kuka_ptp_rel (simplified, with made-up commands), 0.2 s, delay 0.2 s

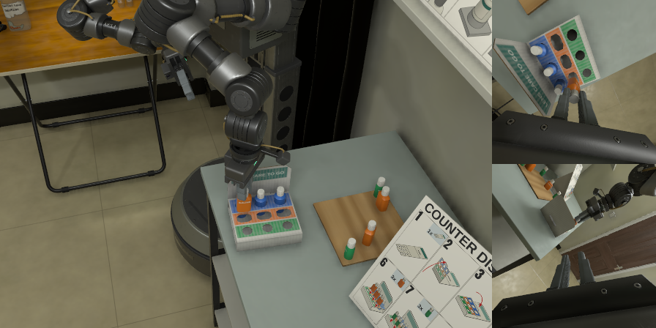R joints 62 7 -106 132 16 -54 -19, 306 181 1042, 27 93 -26, 35 16 92, 17. L joints 112 3 109 119 62 9 86, 371 517 997, 0 0 -100, 89 45 0, 17. Torso joints 768. Base. Camera 898 1197 1964, -43 -55 -71, -80 60 2

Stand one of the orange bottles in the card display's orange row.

R: PTP_REL {A1 0.08, A2 0.01, A3 -0.03, A4 -0.11, A5 -0.08, A6 0.11, A7 0.19}
L: PTP_REL {A1 -1.99, A2 -0.27, A3 1.04, A4 -0.23, A5 -0.66, A6 -1.95, A7 0.74}
L: GRIP(12.6)
